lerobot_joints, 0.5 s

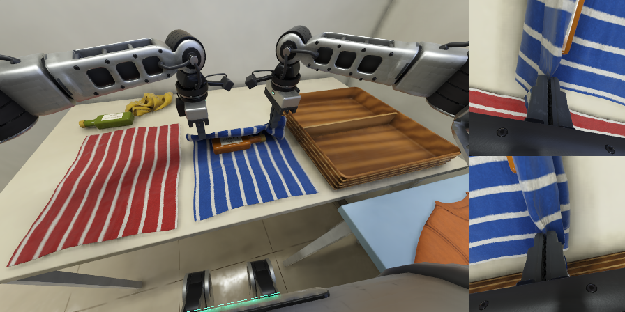R joints 94 41 -92 90 -89 89 -46, 501 -195 80, 5 1 -100, 99 9 5, 2. L joints 92 16 -89 83 -90 91 161, 480 30 83, 5 1 -100, -100 -7 -5, 2. Torso joints 313. Base. Head -9 49. Camera 117 -12 383, 65 -10 -75, -15 -99 0
{"right_j1.pos": 94.0, "right_j2.pos": 40.8, "right_j3.pos": -91.7, "right_j4.pos": 90.0, "right_j5.pos": -88.8, "right_j6.pos": 89.0, "right_j7.pos": -46.1, "right_grip.pos": 2, "left_j1.pos": 92.5, "left_j2.pos": 16.2, "left_j3.pos": -88.8, "left_j4.pos": 83.5, "left_j5.pos": -90.4, "left_j6.pos": 91.5, "left_j7.pos": 161.1, "left_grip.pos": 2, "t1.pos": 312.9, "forward.pos": 0.0, "left.pos": 0.0, "turn_left.pos": 0.0, "pan.pos": -8.6, "tilt.pos": 48.6}

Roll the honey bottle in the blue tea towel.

{"right_j1.pos": 93.0, "right_j2.pos": 49.5, "right_j3.pos": -92.1, "right_j4.pos": 106.9, "right_j5.pos": -102.0, "right_j6.pos": 79.2, "right_j7.pos": -36.5, "right_grip.pos": 3, "left_j1.pos": 94.1, "left_j2.pos": 18.8, "left_j3.pos": -92.7, "left_j4.pos": 98.1, "left_j5.pos": -103.0, "left_j6.pos": 86.7, "left_j7.pos": 165.9, "left_grip.pos": 0, "t1.pos": 312.9, "forward.pos": 0.1, "left.pos": 0.0, "turn_left.pos": 0.0, "pan.pos": -8.7, "tilt.pos": 48.6}
